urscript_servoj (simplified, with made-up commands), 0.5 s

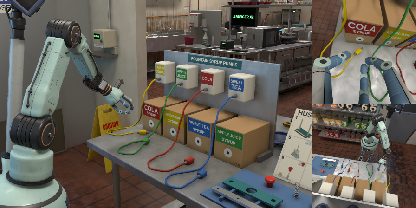R joints -48 18 113 97 -37 35, 455 332 161, 71 2 -70, -11 -98 -14, 29, tips 0 -45 146, 10 6 147, -10 6 147. Torso joints 249. Camera -120 -1171 655, 42 86 -28, 90 -44 -1
servoj([-0.8458, 0.3167, 1.9767, 1.6886, -0.6429, 0.6074])
rq_move(202)
set_thumb([0.000, -0.045, 0.146])
set_index([0.010, 0.006, 0.147])
set_middle([-0.010, 0.006, 0.147])
set_torso([0.249])

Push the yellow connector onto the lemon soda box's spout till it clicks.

servoj([-0.8757, 0.6111, 1.6138, 2.0288, -0.9299, 0.4822])
